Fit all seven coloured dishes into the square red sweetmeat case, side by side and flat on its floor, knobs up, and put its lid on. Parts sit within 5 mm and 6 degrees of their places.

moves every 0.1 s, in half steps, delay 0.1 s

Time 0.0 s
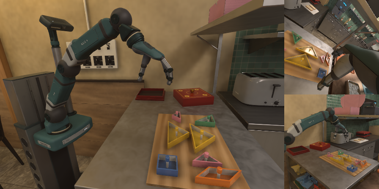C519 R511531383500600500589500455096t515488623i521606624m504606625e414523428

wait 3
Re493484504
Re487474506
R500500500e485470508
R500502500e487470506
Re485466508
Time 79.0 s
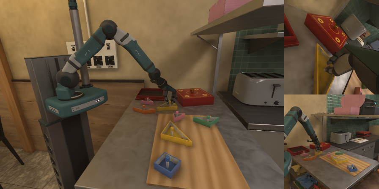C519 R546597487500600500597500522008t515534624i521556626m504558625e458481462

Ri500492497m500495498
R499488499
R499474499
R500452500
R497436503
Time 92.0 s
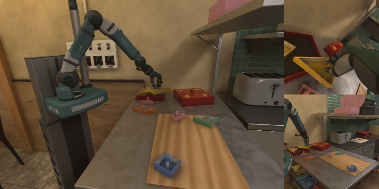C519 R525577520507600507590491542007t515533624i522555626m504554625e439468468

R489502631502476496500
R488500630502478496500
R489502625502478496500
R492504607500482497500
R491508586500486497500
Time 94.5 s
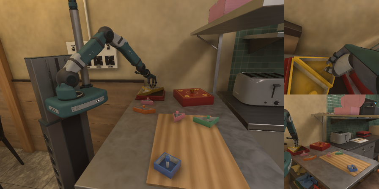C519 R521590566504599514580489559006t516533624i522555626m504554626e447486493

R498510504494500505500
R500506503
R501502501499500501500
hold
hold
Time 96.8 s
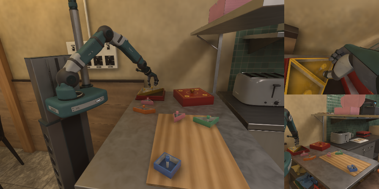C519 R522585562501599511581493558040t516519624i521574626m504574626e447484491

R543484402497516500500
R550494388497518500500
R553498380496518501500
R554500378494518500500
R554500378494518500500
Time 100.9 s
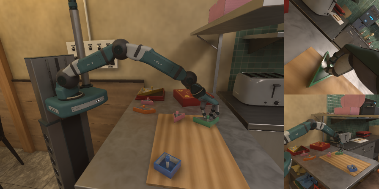C519 R585594424500600500599500485008t515532624i521555626m504556625e476505437

hold
R500486500
R500472500
R498452504
R495438510
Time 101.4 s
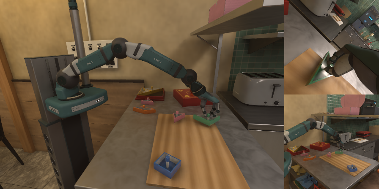C519 R585590424501600500599499485007t516533624i522554625m504556626e475504437

R486434529500496500500t500508498i499495499m501496498
R473444551499490501500t500509498m501495498
R459462580499486501500i499494498
R448480604500482500500
R443494616499480499500t500510497
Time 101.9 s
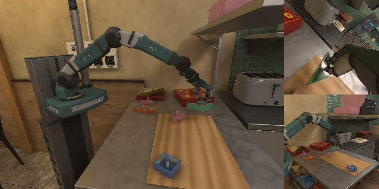C519 R578577438501600499600499493006t516534624i521554625m504556626e468491442

R441498620500478500500
R440500622500478500500
R440500624500478500500
R438498626501478501500
R440498627501478501500
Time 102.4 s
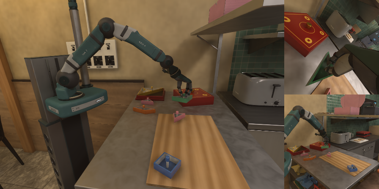C519 R562576470502600499599498513006t516534624i521554625m504556626e458479454

R440500624503478500500
R438500626503478500500
R437500627503478500500
R440498627503478500500
R440500624503478500500
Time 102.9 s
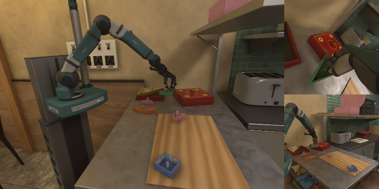C519 R546576503503600500594497533006t516534624i521554625m504556626e450474465

R441500620503480500500
R449504605503482500500
R457506584503486500500
R472508558503490500500
R483508532
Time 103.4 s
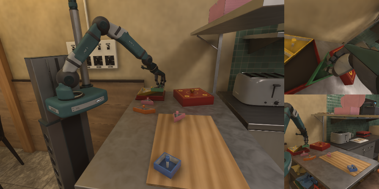C519 R533577529503600503588496548006t516534624i521554625m504556626e446474475

R492504515
R497500506
hold
hold
R499502501497496500500
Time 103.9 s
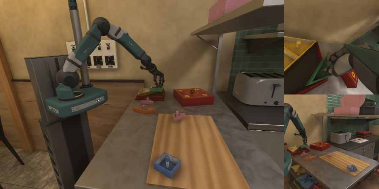C519 R532578532502600503587496549006t516534624i521554625m504556626e446475476

R497506503496494498500
R494514503496492498500
R494520503496492498500
R496526501496494498500
R499528501
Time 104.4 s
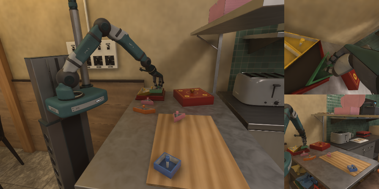C519 R531582533504600500584497554006t516534624i521554625m504556626e447476477

R500528500
R500526497
R502524496
R502522496
R503516497
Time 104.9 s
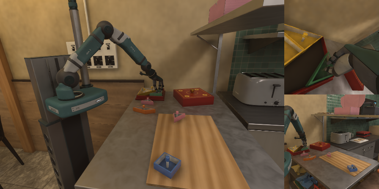C519 R531590532504600499584497555006t516534624i521554625m504556626e450480480

R502514496
R500510497
hold
R500502500
hold
hold
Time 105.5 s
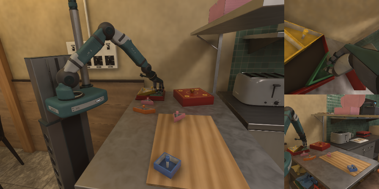C519 R531592532504600499584497555008t516533624i522555625m504556626e451481480

Rt500508498i500497499m500496498
Rt500503499i500499499m500499499
Rt500499500i500501500m500501500
Rt500497500i500503500m500503500
Rt500495500i500505500m500505500
Rt500483500i500518500m500515500
Rt500487500i500518500m500516500
Rt500493500i500512500
Rm500504500
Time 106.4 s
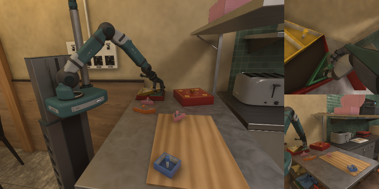C519 R531592532504600499584497555038t515519624i522572625m504572626e451481480

Rt500501500
hold
R500498500
R499492499
R497480497
R496470493500500500500
R490464477500502500500
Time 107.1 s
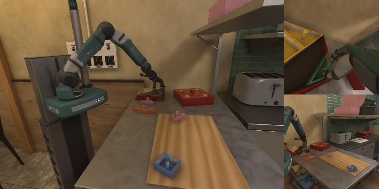C519 R531589531504600499584497555039t516519624i522573625m504574626e450479479

R480462456501506501500
R467472430503512503500
R457484407503516503500
R452492393501518504500
R448498385501520504500
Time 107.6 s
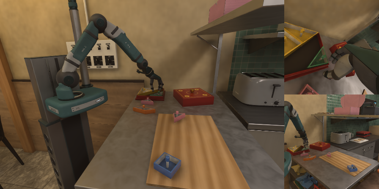C519 R524583517503600500588497548039t516519624i522573625m504574626e442470471

R446500384500520503500
R448502383500520503500
R448502383497522503500
R449504387497520503500
R457508404497516503500
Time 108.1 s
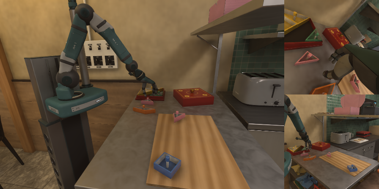C519 R508582485501600500596499528039t516519624i522573625m504574626e428460456

R468512426497514503500
R483514451
R493510471497504500500
R498506486
hold
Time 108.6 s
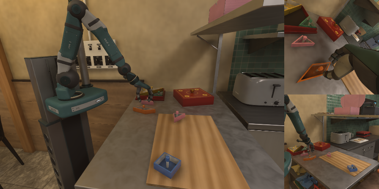C519 R502585471501600499598500520039t516519624i522573625m504574626e425459453

hold
hold
R498508504t500505500i500496500m500494500
R497516508501500501500
R497528511t500505500i500496500m500494499
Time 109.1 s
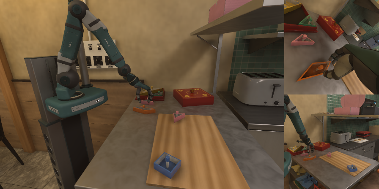C519 R501587471500600499598500520032t516523624i522571625m504569626e427460454

R495538512503500500500t499504500i500496500m500494499
R495540510t499504500i500496500m500495500
R495534507t500504500i500496500m500495500
R498524504t500505500i500496500m500495500
R499512501t500505500i500496500m500495500
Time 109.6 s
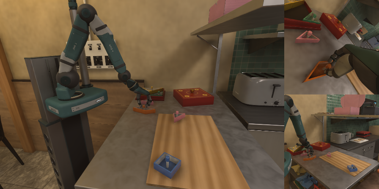C519 R500596474500600500598500520021t515528624i522565625m504562625e435463456

R500504500t500504500i500496500m500495500
Rt500505500i500496500m500495500
Rt500505500i500496500m500495500
Rt500499500i500495500m500495500
Ri500495500m500500499
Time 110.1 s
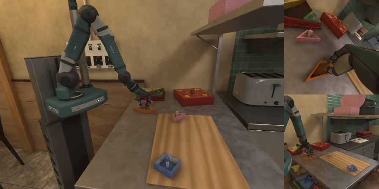C519 R500597474500600500598500520009t515534625i522559625m504556626e437464456

Rt500503499i499500500m500498499
Rt500509498i499499499
Rt501512497i499498498m500497499
R500498500i500496499
R500490500t500508498i500495499
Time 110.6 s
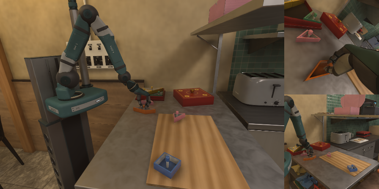C519 R500597474500600500598500520007t516535624i521559625m503555626e436464456

R500476500
R500454500
R500438503500498500500
R499430514500496500500t500509498i499494498m501496499
R503434530500494500500t500510497m501496498
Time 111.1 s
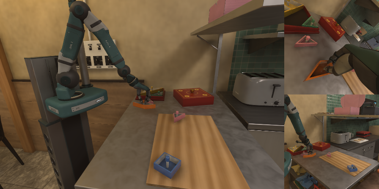C519 R500584475500600500598500521007t515535625i521558626m504555626e424459454

R508450557503488500500t500511497i500493497
R511468581503484500500i500493497
R515486603503480500500
R514496617501476499500
R512500624501476499500
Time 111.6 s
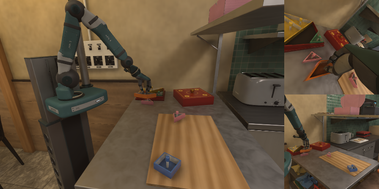C519 R503576494500600502594499535006t515535625i522558625m504555626e422458457

R513500625503476497500
R512502627503476497500
R509502621500478497500
R507504604500480497500
R504508582502486496500
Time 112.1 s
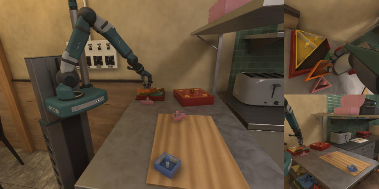C519 R508577527501600501583498556006t515535625i522558625m504555626e432465471

R503510554503490497500
R501508531
R499504514
hold
hold
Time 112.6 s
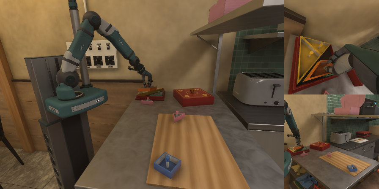C519 R509578535502600502581497559006t515535625i522558625m504555626e434467475

hold
R500504500500498500500
R499510499499498501500
R499518499
R499526499499498501500
R499532499
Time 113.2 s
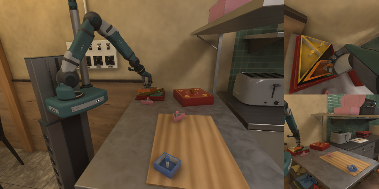C519 R508581535502600502580497560006t515535625i522558625m504555626e436469476

R499532499
R499530496500502500500
R499528496501502501500
R499524496501502501500
R499518496501502501500
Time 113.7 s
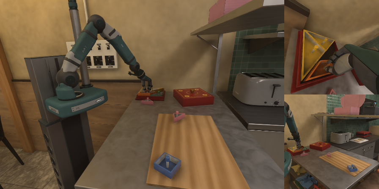C519 R508589535501600501580498559006t515535625i522558625m504555626e439471479

R500510497
R499506499
hold
R499502499500500500500
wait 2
Rt500505498i500496499m500498499
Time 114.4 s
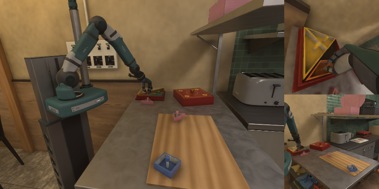C519 R508592534501600502581498559007t516535624i522559625m504555626e441473479

Rt500499500i500499500m500499500
Rt500498500i500502500m500502500
Rt500496500i500504500m500504500
Rt500490500i500511500m500514500
Rt500486500i499518500m500521500
Ri499511500m500514500
Ri499504500
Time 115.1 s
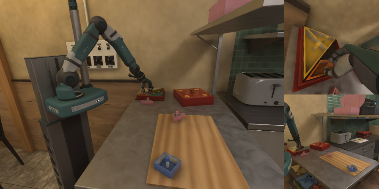C519 R508592534501600502581498559038t515522625i521575626m504574626e441473479

Rm500499500
hold
R500498500i500499500
R500496500
R500486497
R502474496
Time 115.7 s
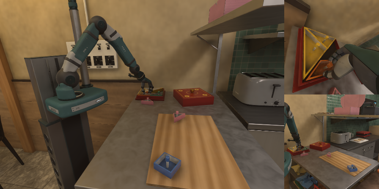C519 R508592534501600502581498559040t515519625i521574626m504574626e440472479

R507464483500504500500
R515460463500508500500
R526466436500514500500
R539480409499520501500
R547492391499522501500
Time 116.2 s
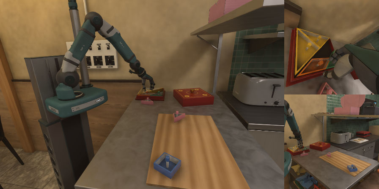C519 R511583526501600502584498554039t515519625i521574626m504574626e437468473

R550498382497524500500
R552500375497526500500
R552500372497526500500
R552500372497526500500
R553500371497526500500
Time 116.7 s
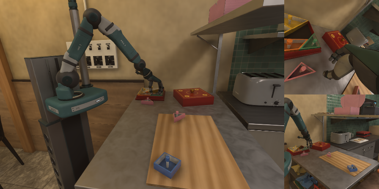C519 R523582496501600500594499533039t515519625i521574626m504574626e439467463

R552500372497526500500
R552500372497524500500
R553500371499524499500
R552500370499526499500
R547500376500524500500
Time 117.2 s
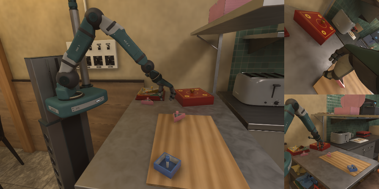C519 R538582460500600499600500507039t515519625i521574626m504574626e447470450

R542502392500520500500
R533502417500516500500
R521502443500510500500
R510502467
R502502485499502499500
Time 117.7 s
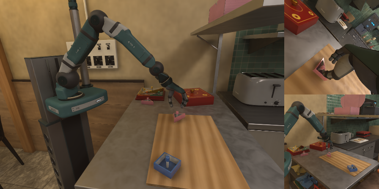C519 R547583440499600499600501493039t515519625i521574626m504574626e451473444

hold
hold
hold
R501506504t500506500i500494500m500494500
R501516510
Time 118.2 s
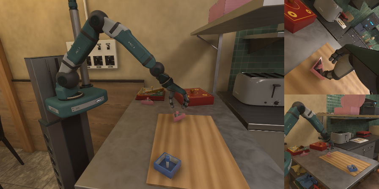C519 R547583438500600499600500492037t515521625i521572626m504572626e452473443

R502528514501500501500i500494500m500494500
R503536516t500505500i500494500m500494500
R501538513501498499500t500505500i500494500m500494500
R500534508t500505500i500494500m500494500
R498524504t500505500i500494500m500494500
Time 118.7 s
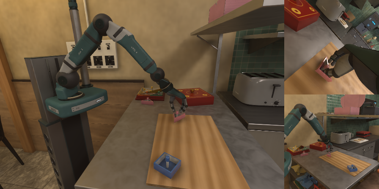C519 R548591441500600500600500493020t516528625i521563626m504563626e455477444

R501512501t499505500i500494500m500494500
R500506500t499505500i500494500m500494500
Rt500501500i500493500m500494500
Rt500502499i500497499m500498499
Rt500506498i500496498m500498498
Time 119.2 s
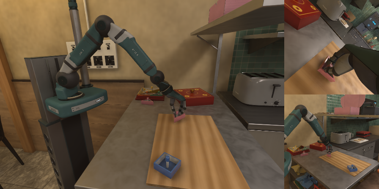C519 R548594442500600500600500493009t515532625i521556627m504555627e457478444

Rt501511497i500495497m500498498
Rt501513496i500493497m501497498
hold
Rm501496498
R500496500
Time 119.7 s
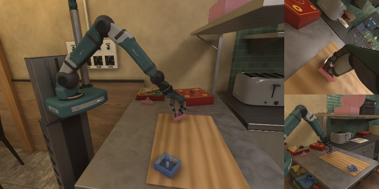C519 R548594441500600500600500493007t516534624i522555625m504556625e457478444

R500488500m500495498
R499474501
R498454504
R499436511500498500500
R498436531500494500500
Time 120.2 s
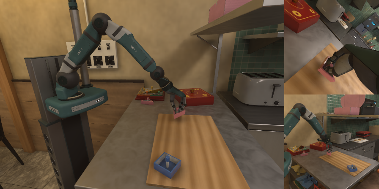C519 R548585443500600500600500493006t516534624i522555625m504556626e452474445

R496444555500490500500
R491464586500484500500
R491482613500480500500
R491494627503478500500
R489498634503478500500
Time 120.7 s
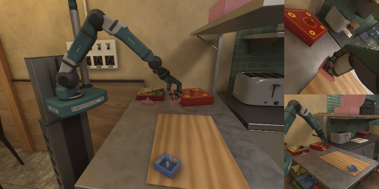C519 R546576463501600500600499507006t516534624i522555625m504556626e448470451

R487500635501476499500
R487500638501476499500
R489500640501476499500
R489500640501476499500
R487500638501476499500
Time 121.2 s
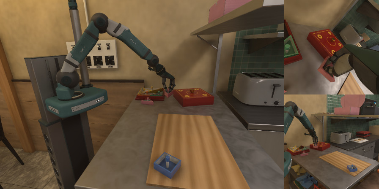C519 R543576502501600501595499531006t516534624i522555625m504556626e448473466

R486502639501476499500
R487500638501476499500
R487500638500476497500
R486500637500476497500
R486502631500478497500
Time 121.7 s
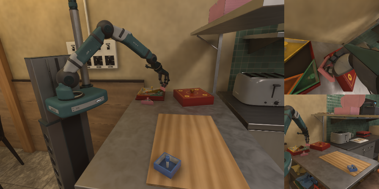C519 R541577535502600501587498550006t516534624i522555625m504556626e451479477

R488504616500482497500
R490508593500486497500
R491508559501490499500
R494508532
R498504513
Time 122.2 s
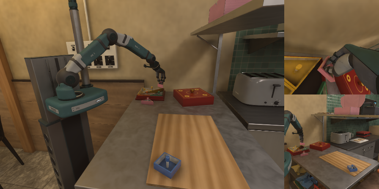C519 R539578559503600501579497561006t516534624i522555625m504556626e453488489

hold
hold
hold
R500504500
R500510500
R500518500
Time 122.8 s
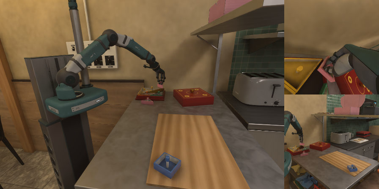C519 R538580560503600501579497561006t516534624i522555625m504556626e453490490

R500524500
R500530500
R500532500
R500530500
R501528501
